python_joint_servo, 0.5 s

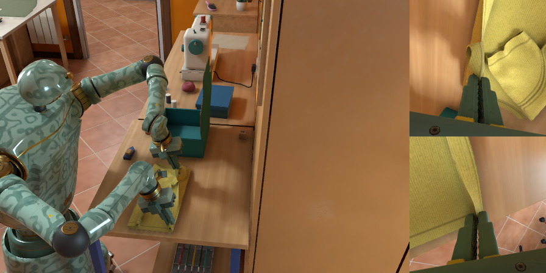R joints 99 27 -87 106 -152 102 -47, 583 -75 41, 39 3 -92, 92 8 39, 5. L joints 129 31 -113 114 113 -94 24, 543 152 89, 27 16 -95, -96 -6 -28, 3. Torso joints 161. Base. Camera 893 -944 1026, -17 80 -58, 98 21 0
right.servo_j([1.728, 0.472, -1.527, 1.850, -2.652, 1.783, -0.824])
right.gripper.move(0.005)
left.servo_j([2.247, 0.549, -1.968, 1.983, 1.972, -1.647, 0.419])
left.gripper.move(0.003)
torso.move(0.161)
base.move(0.000, 0.000, 0.000)

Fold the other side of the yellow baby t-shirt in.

right.servo_j([1.762, 0.508, -1.651, 2.001, -2.784, 1.718, -0.620])
right.gripper.move(0.006)
left.servo_j([2.190, 0.594, -2.020, 2.206, 1.724, -1.591, 0.638])
left.gripper.move(0.000)
torso.move(0.159)
